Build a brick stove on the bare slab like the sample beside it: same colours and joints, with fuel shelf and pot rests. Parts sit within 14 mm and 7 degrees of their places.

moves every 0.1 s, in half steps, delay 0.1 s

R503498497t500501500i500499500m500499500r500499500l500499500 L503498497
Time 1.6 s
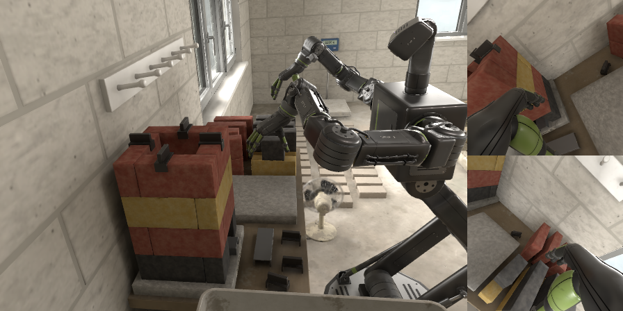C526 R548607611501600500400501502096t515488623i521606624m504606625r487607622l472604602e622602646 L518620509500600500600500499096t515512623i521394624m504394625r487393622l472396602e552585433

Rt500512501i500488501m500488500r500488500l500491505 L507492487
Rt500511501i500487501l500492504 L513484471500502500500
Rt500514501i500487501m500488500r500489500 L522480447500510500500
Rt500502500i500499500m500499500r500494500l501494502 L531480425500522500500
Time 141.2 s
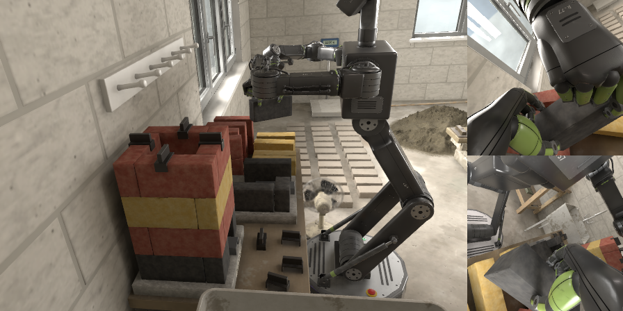C526 R539620647476597491535500406032t516515625i516579625m506545562r490543556l478542551e600582713 L516619638500600500535500406032t516486625i517423626m507455563r490457556l478458551e521572538

B500507578
Rt500531492 B500507578
B500506577
B500506576
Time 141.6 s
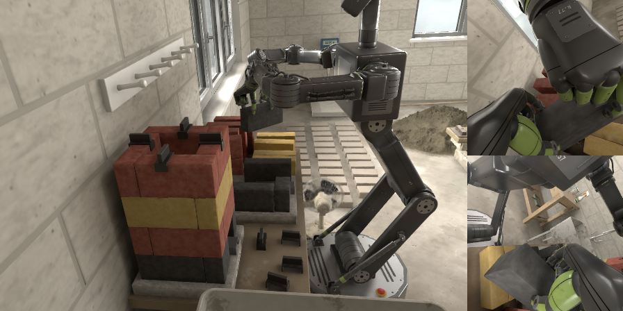C526 R524620619479597485558500419032t516515625i516579625m506545562r490543556l478542551e570582701 L504619604500600500558500419032t516486625i517423626m507455563r490457556l478458551e534572512

B500506572
B500506567
B500506561
B500505553
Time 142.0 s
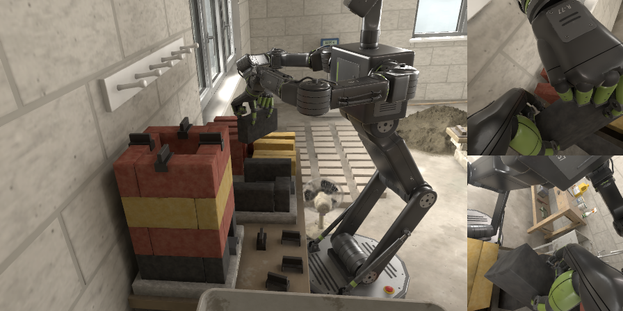C526 R518620595483597481574500433032t516515624i516579625m506545562r490543556l478542551e544582684 L502619575500600500574500433032t516486625i517423626m507455563r490457556l478458551e551573492

B500504545
B500503537
B500502526
B500501515
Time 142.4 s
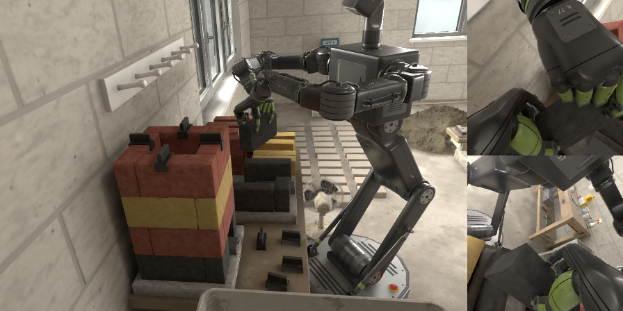C526 R517620580485597479582500443032t516515624i516579625m506545562r490543556l478542551e530582670 L504619559500600500582500443032t516486625i517423626m507455563r490457556l478458551e564573481

hold
hold
R503490500 B500500500
R491496497500496500500 L494500495500496500500
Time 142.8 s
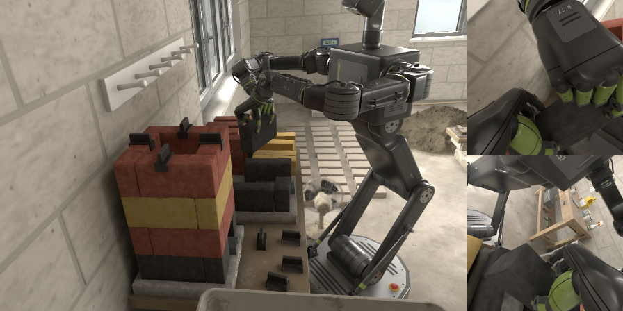C526 R517620578486597479583500445032t516515624i516579625m506545562r490543556l478542551e528582667 L504619556500600500583500445032t516486625i517423626m507455563r490457556l478458551e567572479

R479502494500492500500 L483508489500492500500
R466508493500486500500 L477516487500486500500
R457512496500480500500 L473518485500480500500
R450516495499474501500 L470522486501476501500
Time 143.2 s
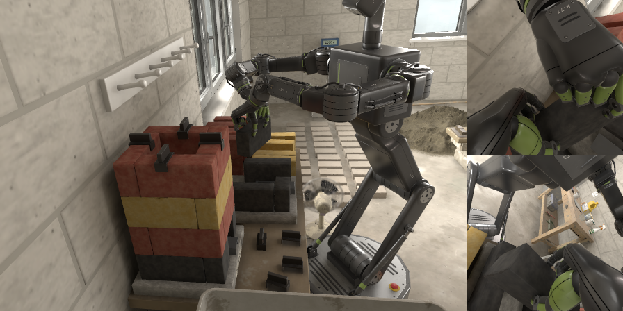C526 R511624576488597477588499452032t516515624i516579625m506545562r490543556l478542551e526583663 L499622554501600499588499452032t516486625i517423626m507455563r490457556l478458551e566574480

R445518495500472503500 L468524484501472501500
R442520492500470503500 L468524484500470500500t502469492i502531491
R440520491500470503500 L467524483499470501500
R443522491500472503500e473504423 L467526486499472501500
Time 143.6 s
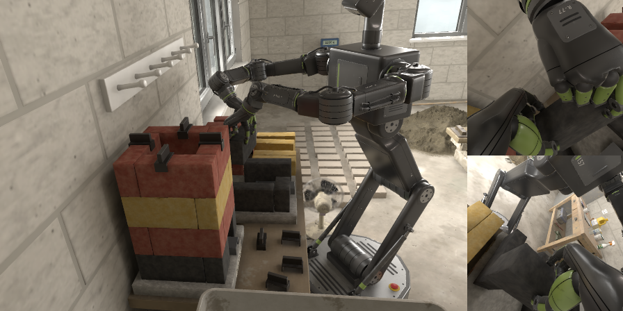C526 R497630575493597475596500472032t516515625i516579626m506545562r490543556l478542551e520587652 L491629550501600500596499472032t516486625i515423625m507455563r490457556l478458551e564577484

R446524491501476501500e479502423 L467530486500476500500
R462536494500484500500e486508438 L473542491500486500500
R479552497e494516459 L483558495
R493568499e499530469 L496572499
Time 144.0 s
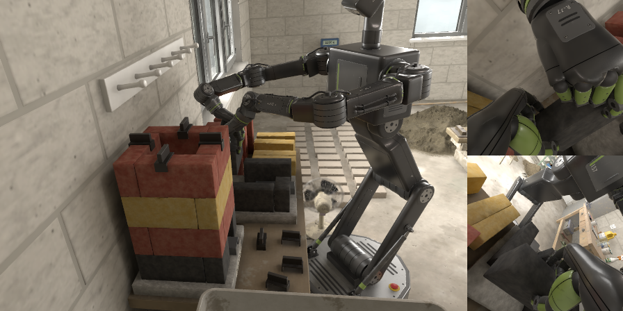C526 R486640573498596474599499487032t516515625i516578626m506545562r490543556l478542551e516589637 L483639548501600500599499486032t515486624i515423625m507455563r490457556l478458551e562581489

R503574500e503536476 L503580500
R506570500e503534476 L506574500
R504558498e503528476 L506564500
R506542500e502518480 L506546500
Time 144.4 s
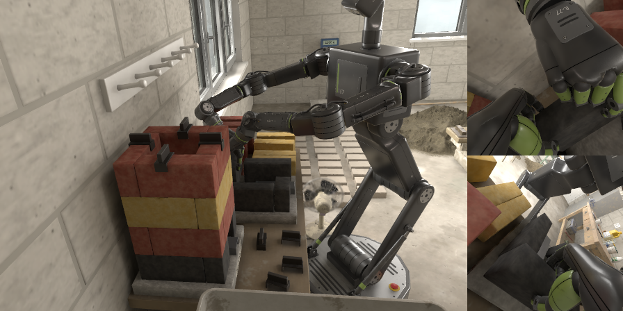C526 R485658573498597474599499487032t516515625i516579626m506545562r490543556l478542551e517596633 L483656548501600500599499486032t515486624i514423625m507455563r490457556l478458551e562591492

R506524500e501510484 L506530500
R504504501e500506489 L504510501
Re498500493
hold
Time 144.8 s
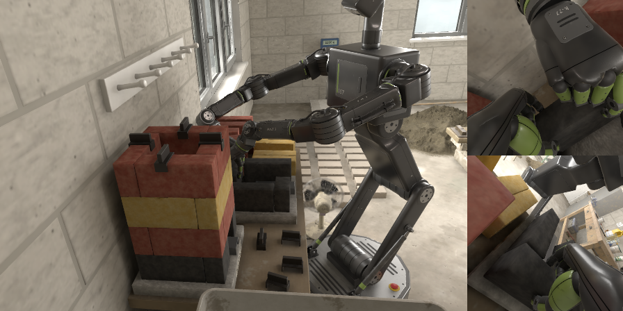C526 R486665573497597474599499487032t516515625i516579626m506545562r490543556l478542551e518600630 L483663548501600500599499486032t515486624i514423625m507455563r490457556l478458551e563596494

R504486498 L504492498
hold
R506490497 L506496497
R508492494501502501500 L508498494501500501500
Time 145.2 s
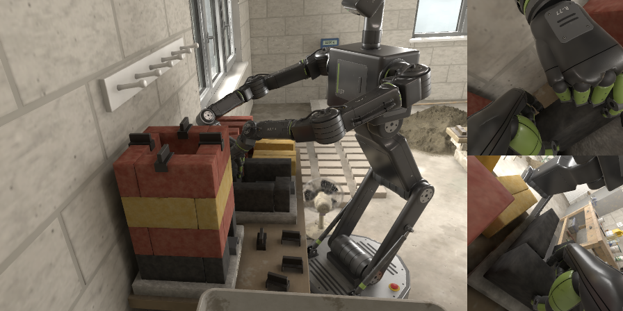C526 R485665573497597474599500487032t516515625i516579626m506545562r490543556l478542551e518600630 L483663548501600500599499486032t515486624i514423625m507455563r490457556l478458551e563596494

R510494493 L508500494
R508494494503500500500 L508500494503500500500
R510494495503500500500 L508502494
R510494495 L508502494503500500500
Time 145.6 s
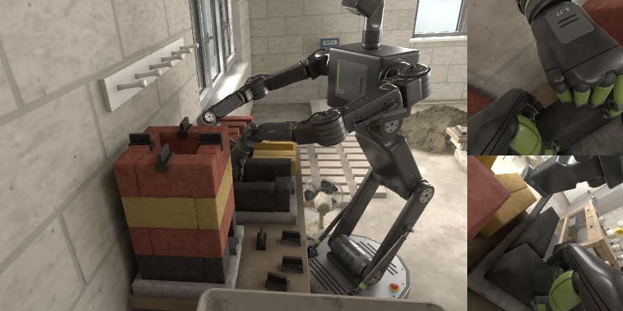C526 R486666572497597476599500486032t516515625i516579626m506545562r490543556l478542551e518600630 L483665547500600501599500486032t515486624i514423625m507455563r490457556l478458551e564597493

R507496498 L508502497
R504498498 L506502500
R503498500 L503504500
R503498500 L503506500t502469493
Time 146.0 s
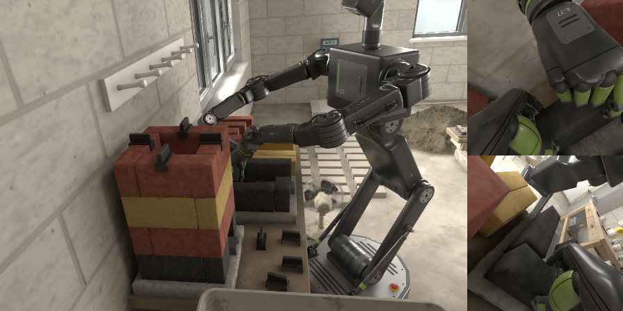C526 R487668571497597476599500486032t516515625i516579626m506545562r490543556l478542551e518601629 L484667546500600502599500486032t515486624i514423625m507455563r490457556l478458551e564598492

R504488501 L504494498
R503486500 L504492498
hold
hold
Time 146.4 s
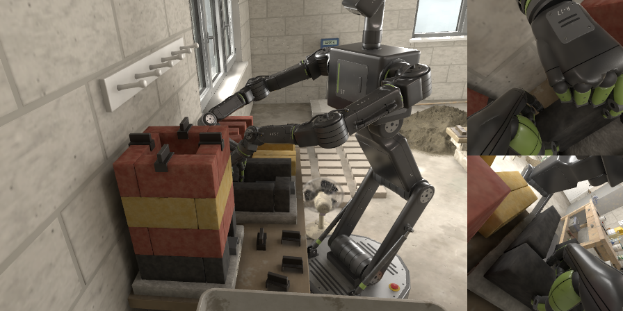C526 R487668572497597476599500486032t516515625i516579626m506545562r490543556l478542551e518601629 L484667546501600502599500486032t515487624i514423625m507455563r490457556l478458551e564598492

hold
hold
R504496498t500526494i502475494 L506496500t501474495i504525494
Rt500510499i501490499 Lt500490499i501510499
Rt500499500i500501500 Lt500501500i500499500
